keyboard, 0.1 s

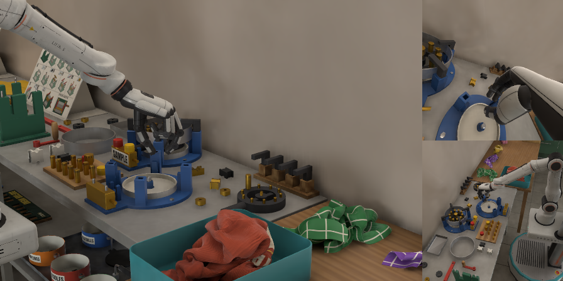R -155 592 1742, 10 100 3, 98 -10 16, 24, tips 21 44 177, 34 89 178, 9 89 178, -14 57 94, -30 55 85. Base. Camera 1513, 0 31 95, 100 1 0

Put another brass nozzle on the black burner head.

> a22 w8
